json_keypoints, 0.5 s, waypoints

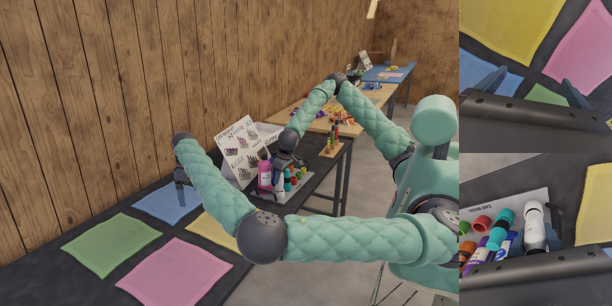R 610 -171 102, 19 -6 -98, 31 95 0, 36. L 888 176 183, 0 0 -100, 0 100 0, 110. Base. Camera 401 1067 774, 31 -87 -39, -95 -32 -5
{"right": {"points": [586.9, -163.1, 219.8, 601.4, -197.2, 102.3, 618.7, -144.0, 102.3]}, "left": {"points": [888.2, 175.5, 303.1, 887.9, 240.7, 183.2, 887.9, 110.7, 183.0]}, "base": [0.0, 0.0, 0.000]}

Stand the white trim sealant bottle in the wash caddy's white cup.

{"right": {"points": [585.9, -164.1, 207.1, 602.0, -194.8, 89.6, 617.7, -147.1, 90.0]}, "left": {"points": [888.2, 175.4, 303.1, 887.9, 240.5, 183.2, 888.0, 110.5, 183.0]}, "base": [0.0, 0.1, 0.000]}
